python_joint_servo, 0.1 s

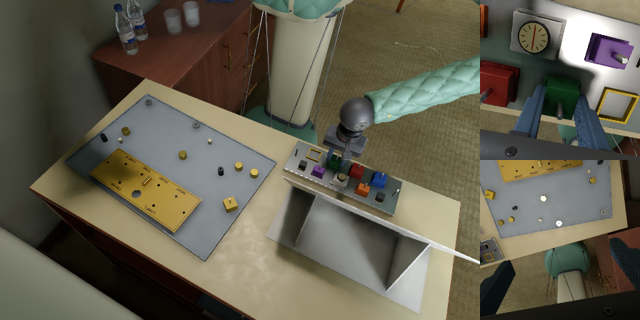R joints 115 35 -94 100 -68 96 -114, 736 -80 1365, 0 0 -100, 0 -100 0, 110. L joints 87 76 -117 125 71 -66 56, 542 425 863, 0 0 -100, 7 -100 0, 33. Torso joints 764. Camera 1184 457 1660, -49 -30 -82, -53 85 1
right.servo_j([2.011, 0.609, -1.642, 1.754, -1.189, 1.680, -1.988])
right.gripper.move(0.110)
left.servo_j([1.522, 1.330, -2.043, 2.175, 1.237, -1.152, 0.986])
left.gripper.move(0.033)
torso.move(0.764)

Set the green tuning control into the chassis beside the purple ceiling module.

left.servo_j([1.520, 1.329, -2.044, 2.173, 1.236, -1.149, 0.985])
left.gripper.move(0.043)
